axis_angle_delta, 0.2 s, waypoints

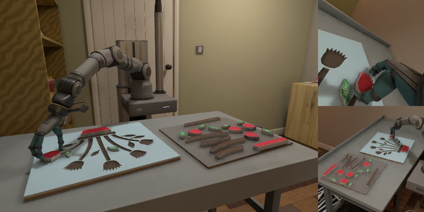R 549 -427 43, 0 0 -100, 67 -74 0, 57, tips 12 5 105, 18 74 105, 4 75 105. Base. Camera 1215 -286 329, -92 31 -24, 33 94 -2

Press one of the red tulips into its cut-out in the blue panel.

position: -1.1 1.3 0.4; rotation: 0.48 0.87 0.07 0.1; gripper: 5.7; thumb: 0.0 0.0 0.0; index: 0.0 0.1 0.0; middle: 0.0 0.0 0.0
base: 0.0 0.0 0.0
